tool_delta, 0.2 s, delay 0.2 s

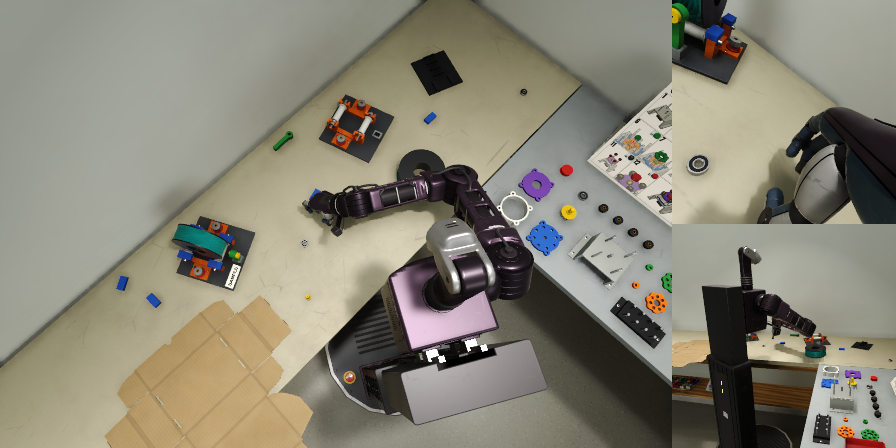R -63 1241 400, -14 98 -16, -81 -2 58, 20, tips 13 17 91, 14 62 91, 5 37 62, -8 34 56, -18 33 50. Base. Camera 1305, -1 96 29, 100 1 0

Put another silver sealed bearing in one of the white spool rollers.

R545466511501529501501t500499499i500501500m500500500l500500500 B500500500
